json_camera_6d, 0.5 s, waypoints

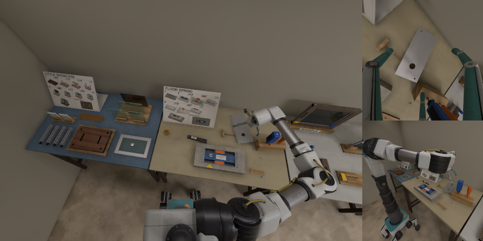R 477 27 1140, 17 15 97, 98 -15 -15, 175, tips 0 -97 199, 83 48 200, -84 48 200. Base. Camera 1159, -1 -50 -87
{"arm": {"position": [0.477, 0.027, 1.140], "rotation": [-0.126, -0.977, 0.173, 0.977, -0.152, -0.152], "gripper": 0.175, "thumb": [0.000, -0.097, 0.199], "index": [0.083, 0.048, 0.200], "middle": [-0.084, 0.048, 0.200]}, "base": [0.000, 0.000, 0.000]}

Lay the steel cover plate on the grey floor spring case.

{"arm": {"position": [0.503, 0.041, 1.264], "rotation": [-0.091, -0.852, 0.516, 0.985, -0.153, -0.078], "gripper": 0.175, "thumb": [0.000, -0.097, 0.200], "index": [0.083, 0.048, 0.200], "middle": [-0.083, 0.048, 0.200]}, "base": [0.000, 0.000, 0.000]}
